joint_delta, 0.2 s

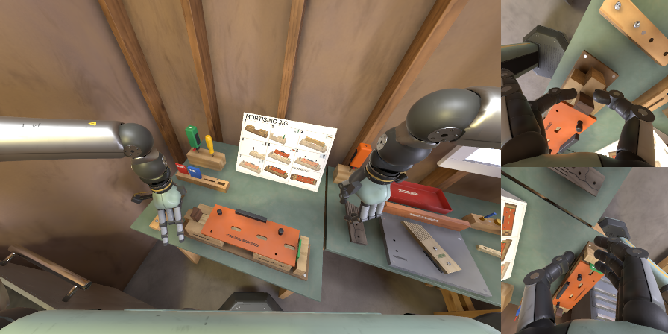R joints 134 60 -125 136 -79 18 -35, 380 -286 1086, 0 -1 -100, -96 -29 0, 30, tips 0 -25 145, 23 23 146, 0 23 146, -23 23 146. L joints 115 52 -125 126 -69 8 -9, 407 254 984, -7 -2 -100, 98 19 -8, 22, tips 0 22 129, 23 -102 130, 0 -18 130, -23 -101 130. Torso joints 798. Base. Camera 134 1 1524, 68 1 -74, 1 -100 0

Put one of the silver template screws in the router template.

R500500500500500500500501t500500500i500500500m500500500r500500500 L494534484479494487470499t500500500i500498499m500499500r500499500 B500500500
